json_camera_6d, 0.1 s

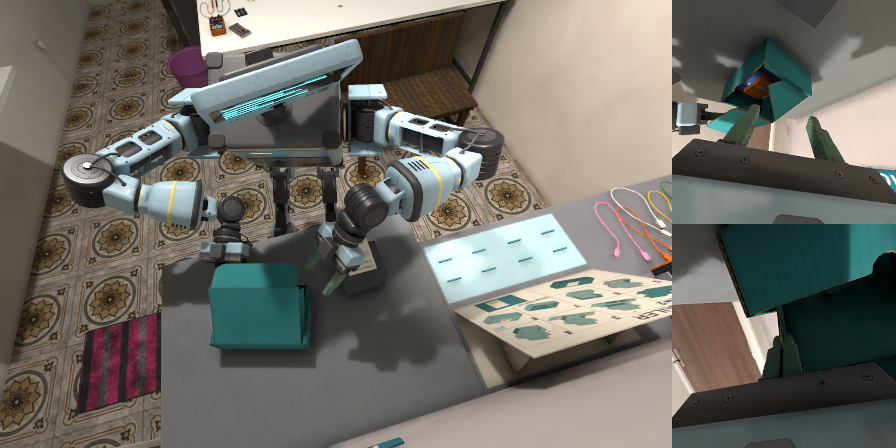R -288 168 775, -5 97 -26, 99 1 -16, 2. L -38 122 717, -47 76 45, 56 65 -51, 66. Base. Camera 862, -4 -49 -87
{"right": {"position": [-0.288, 0.168, 0.775], "rotation": [0.149, 0.262, 0.954, 0.988, 0.011, -0.157], "gripper": 0.002}, "left": {"position": [-0.038, 0.122, 0.717], "rotation": [0.682, -0.013, 0.731, 0.561, 0.651, -0.511], "gripper": 0.066}, "base": [0.000, 0.000, 0.000]}

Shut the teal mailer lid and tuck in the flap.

{"right": {"position": [-0.290, 0.171, 0.777], "rotation": [0.147, 0.237, 0.960, 0.988, 0.022, -0.156], "gripper": 0.000}, "left": {"position": [-0.045, 0.121, 0.705], "rotation": [0.805, 0.128, 0.580, 0.291, 0.767, -0.572], "gripper": 0.066}, "base": [0.000, 0.000, 0.000]}
